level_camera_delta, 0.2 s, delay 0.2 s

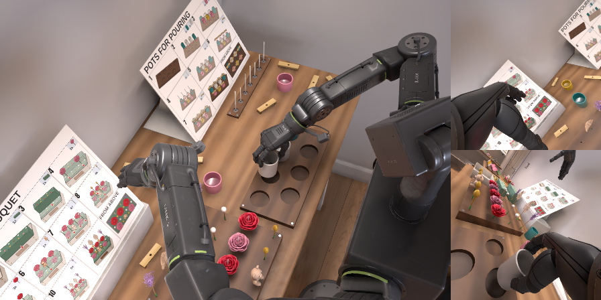R 76 1102 771, -20 98 -8, -89 -22 -41, 45, tips 13 10 105, 20 68 105, 5 68 105, -8 36 47, -18 35 43. L -190 861 539, 0 100 0, 83 0 -56, 81, tips 13 10 103, 18 -89 104, 3 -90 105, -11 -90 102, -24 -88 86. Base. Camera 1993, -3 81 59, 100 4 0

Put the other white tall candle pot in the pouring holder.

R507513498499498499485t501519497i499492499m500490498r500499500l500500500 L499500500 B500500500
